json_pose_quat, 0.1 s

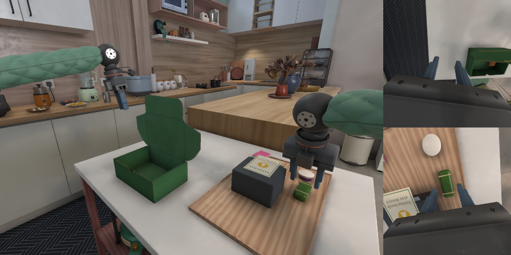R 817 -277 68, 24 -10 -97, -40 -92 0, 47. L 907 408 214, 6 -16 -99, -51 -85 11, 40. Base. Camera 305 -138 364, 89 34 -31, 36 -93 -1
{"right": {"position": [0.817, -0.277, 0.068], "rotation": [0.027, 0.971, -0.200, 0.128], "gripper": 0.047}, "left": {"position": [0.907, 0.408, 0.214], "rotation": [0.070, 0.961, -0.262, 0.049], "gripper": 0.040}, "base": [0.000, 0.000, 0.000]}

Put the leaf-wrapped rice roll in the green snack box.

{"right": {"position": [0.823, -0.279, 0.041], "rotation": [0.026, 0.971, -0.198, 0.128]}, "left": {"position": [0.908, 0.408, 0.213]}}
